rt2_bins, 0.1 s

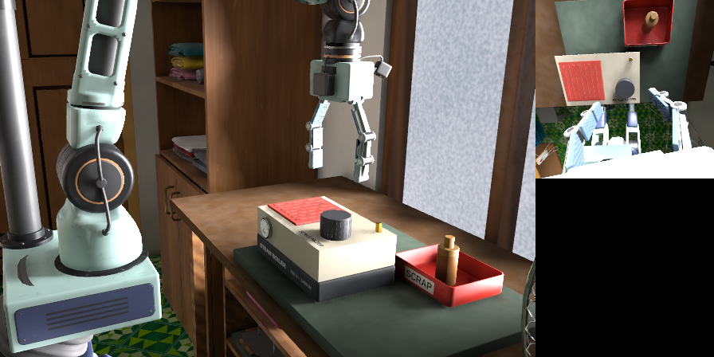R 431 -89 253, 0 0 -100, 21 -98 0, 100. Base. Camera -77 -858 494, 42 87 -28, 90 -43 0

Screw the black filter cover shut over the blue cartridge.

1 128 128 128 128 128 128 70 128 128 128
